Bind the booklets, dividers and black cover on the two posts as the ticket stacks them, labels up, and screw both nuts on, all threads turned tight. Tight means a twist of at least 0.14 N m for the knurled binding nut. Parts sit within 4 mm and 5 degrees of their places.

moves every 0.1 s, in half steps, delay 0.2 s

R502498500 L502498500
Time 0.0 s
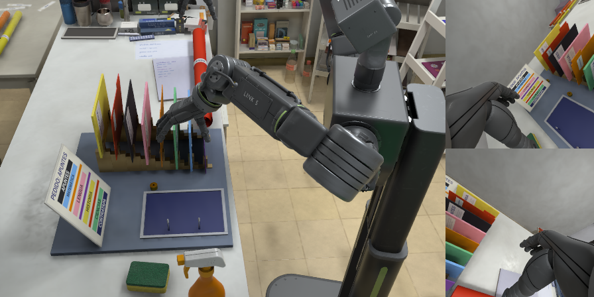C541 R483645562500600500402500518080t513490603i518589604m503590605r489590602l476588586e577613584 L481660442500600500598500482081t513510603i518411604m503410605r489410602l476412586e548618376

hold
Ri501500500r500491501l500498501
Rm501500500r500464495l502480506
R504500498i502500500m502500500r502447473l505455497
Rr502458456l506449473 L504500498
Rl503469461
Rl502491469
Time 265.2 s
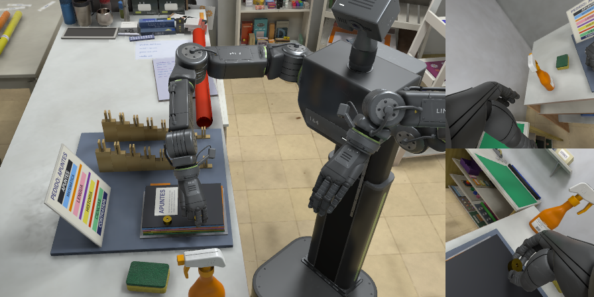C541 R486729443499600502515502401014t513527604i521554605m505554604r492534553l483533548e480665537 L556668408500600500575500566081t513510603i518411604m503410605r489410602l476412586e650626419

R500498502496638502500t502523490i498487495m499488495r500500498l500500498
R498498500496646502500t502520492i498489496m499489496r500500498e522486424
R500498500496650504500t501517493i498491497m499491497r500500498l500500498e536478399
R500498500498650504500t501515494m500492497r500500498l500501498e560448378
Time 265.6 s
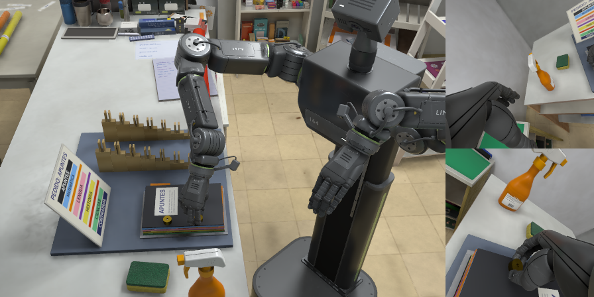C541 R487729443501600502447502415013t513528604i521553605m505554604r492534551l482533545e481661531 L556668407500600500575500566081t513510603i518411604m503410605r489410602l476412586e650626419

R498498502500650504500t501514495i499493497m500493497r500501498e585430365
R498498504500646504500t501514496i499493498m500494498e601430366
R498496504502636504500t501517494i499493498m500493497l500501499e606446378
R498496504500614504500t502521492i498491498m500492497r500501499e590470403
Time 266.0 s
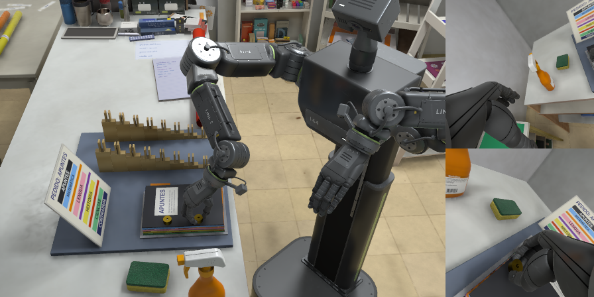C541 R487729443502600500402502481014t512526604i520553604m505553604r492535548l482534543e492652512 L556668407500600500575500566081t513510603i518411604m503410605r489410602l476412586e650626419

R498496504500582504500i498491497e570484431
R498496504498552502500t502522492i498490497m500491497
Rt502521493i499491497
Rt502520493i499492497m500492497
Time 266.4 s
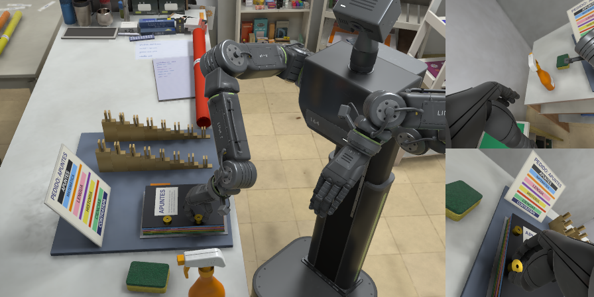C541 R487729443500600500407500536014t512526604i520552605m505553604r492536547l482535543e503648501 L556668407500600500575500566081t513510603i518411604m503410605r489410602l476412586e650626419

Rt502517494i499494498m499494497
Rt502513496i499497499m499496498
Rt502510498i499498500m500497499
Rt502508498
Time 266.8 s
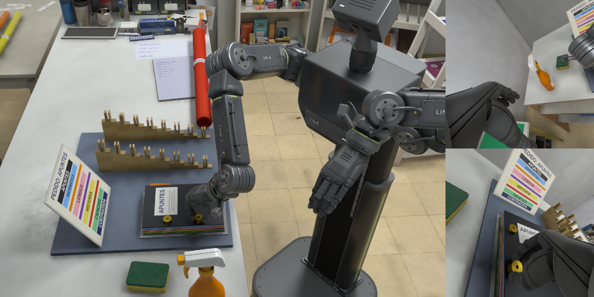C541 R487729443500600500412500547014t511525604i520552605m505553605r492536547l482535542e506648498 L556668407500600500575500566081t513510603i518411604m503410605r489410602l476412586e650626419

R500498504500492500500t501504499i500499499m500498499
R500498504500480500500t500501500i500499500m499500500e500490506
R500498504500456500500t500499500i500501500m499501500
R500498504500426500500i500501500m500502500
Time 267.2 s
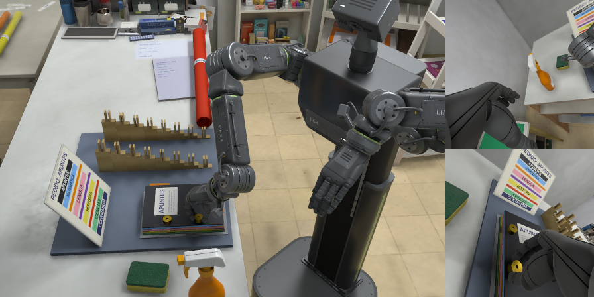C541 R487729443500600500411500545016t511524604i520553605m505554605r492536547l482535542e505647499 L556668407500600500575500566081t513510603i518411604m503410605r489410602l476412586e650626419

R502500504500396498500t500499500i500502500m500503500e446488568
R502500504500372498500t499498499i500504500m500504500e414516599
R502500504500358498500t499497499m500502500e398544620
R502498504498352500500m500501500r500500501l500500501
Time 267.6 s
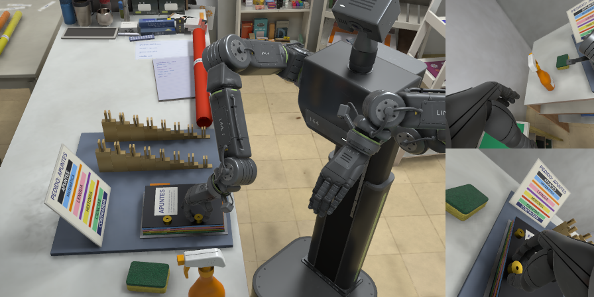C541 R486729443500600500400500506021t512522605i520554605m505556605r492536547l482535542e499644508 L556668407500600500575500566081t513510603i518411604m503410605r489410602l476412586e650626419

R502496504496350500500t501498500i500502500m500501500r500500503l500499503e421552626
R504496504496350500500r500499503l501497503
R504496504496356500500m501501500r500498505l500499503
R502496504496368500500t501500500i500501500r500499504
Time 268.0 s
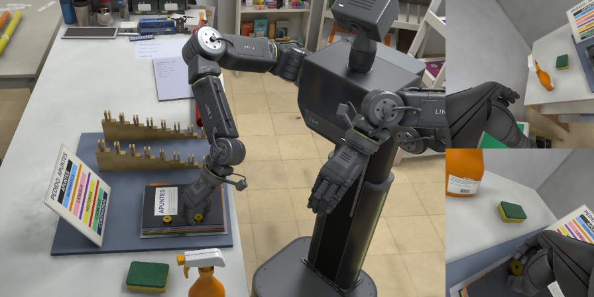C541 R487729443501600502426502432026t511519604i520558605m505558605r492535549l482534544e486651527 L556668407500600500575500566081t513510603i518411604m503410605r489410602l476412586e650626419

R498496500494378502500r500499504l500500502e472558548
R496496496494382502500e469602538
R496496498494382500500
R496498502496378498500r500500501l500500503
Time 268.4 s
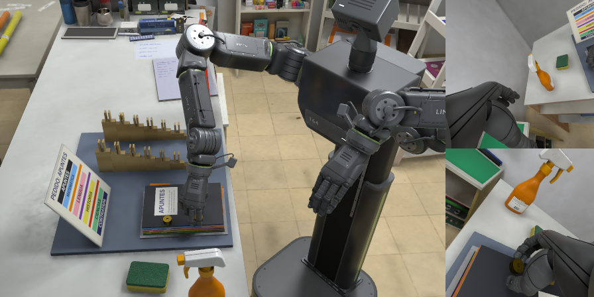C541 R487729443500600503490503401027t512519604i520559605m506559605r492534554l482533547e481659536 L556668407500600500575500566081t513510603i518411604m503410605r489410602l476412586e650626419

R500496504496376496500
R504496502494390496500
R506496502494414496500
Rt500504500i500496500m500495500
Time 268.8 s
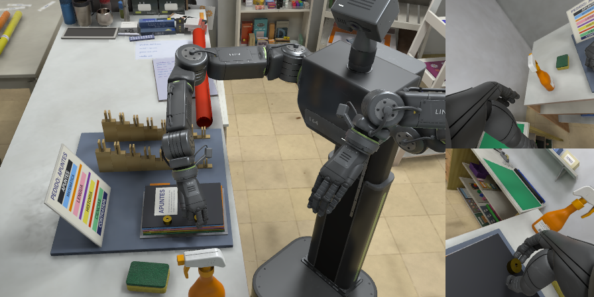C541 R486729443499600502553502415027t512519604i520559605m506559605r492533555l482533550e480675533 L556668408500600500575500566081t513510603i518411604m503410605r489410602l476412586e650626419

R502498502498488500500
R500500502500528502500i500495500m500495500
R500498504500568502500t500503500e491472541 Le496498500
R500498504500596502500t500503500
